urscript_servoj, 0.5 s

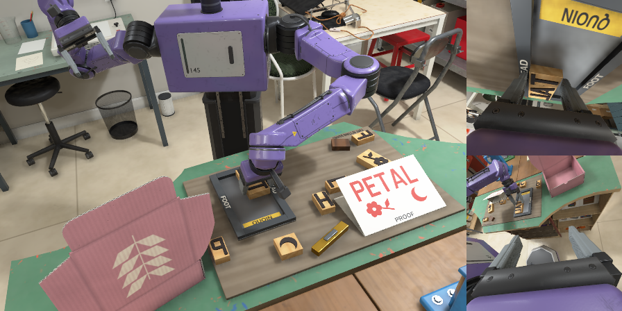R joints 152 119 84 141 -16 -115 -131, 294 -299 319, 50 55 -67, 58 -79 -22, 94. L joints 83 43 90 88 -33 -113 -70, 478 162 43, -38 -20 -90, 47 -88 0, 67. Torso joints 724. Base. Camera 1216 276 738, -77 -17 -62, -15 98 -10
servoj([2.6468, 2.0766, 1.4725, 2.4671, -0.2834, -2.0013, -2.2920]) # right
rq_move(0) # right
servoj([1.4538, 0.7439, 1.5673, 1.5322, -0.5821, -1.9744, -1.2226]) # left
rq_move(74) # left
set_torso([0.724])
set_base([0.000, 0.000, 0.0000])

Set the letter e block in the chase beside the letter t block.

servoj([2.6469, 2.0767, 1.4729, 2.4679, -0.2832, -2.0012, -2.2916]) # right
servoj([1.5045, 0.7806, 1.5816, 1.5896, -0.5632, -2.0075, -1.1733]) # left
set_base([0.000, 0.000, -0.0003])
